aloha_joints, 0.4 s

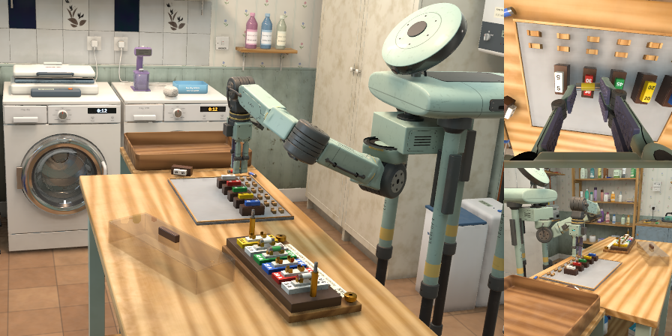R joints -29 112 72 105 62 96 92, 604 -232 102, -3 -6 -100, -10 99 -6, 37. Torso joints 605. Base. Camera 1213 1740 708, -30 -91 -28, -95 30 6
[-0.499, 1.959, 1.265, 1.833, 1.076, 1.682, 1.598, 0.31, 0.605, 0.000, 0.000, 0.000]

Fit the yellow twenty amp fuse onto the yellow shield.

[-0.762, 1.981, 1.213, 1.872, 1.022, 1.725, 1.484, 0.23, 0.605, 0.000, 0.000, 0.000]
